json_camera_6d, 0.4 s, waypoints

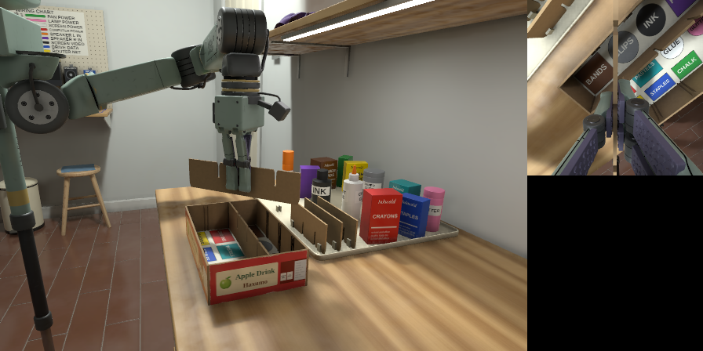R -41 9 594, -2 97 26, -42 23 -88, 2. Base. Camera 1082, 2 -97 -26
{"arm": {"position": [-0.041, 0.009, 0.594], "rotation": [0.907, 0.126, -0.402, -0.421, 0.225, -0.879], "gripper": 0.002}, "base": [0.000, 0.000, 0.000]}

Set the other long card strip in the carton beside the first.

{"arm": {"position": [-0.059, 0.022, 0.556], "rotation": [0.636, 0.210, -0.743, -0.772, 0.152, -0.618], "gripper": 0.000}, "base": [0.000, 0.000, 0.000]}
